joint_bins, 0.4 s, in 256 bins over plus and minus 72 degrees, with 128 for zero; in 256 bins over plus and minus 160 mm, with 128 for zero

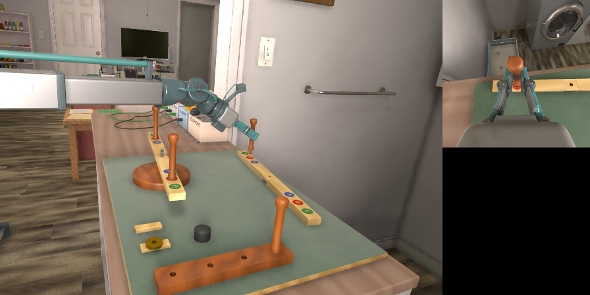R joints -9 88 199 204 -23 -34 -153, 1094 113 106, 84 -9 -54, -10 -99 0, 12. Torso joints 616. Camera 623 -685 353, 40 86 -31, 91 -40 7

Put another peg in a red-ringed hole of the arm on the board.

128 127 128 128 127 129 129 1 128
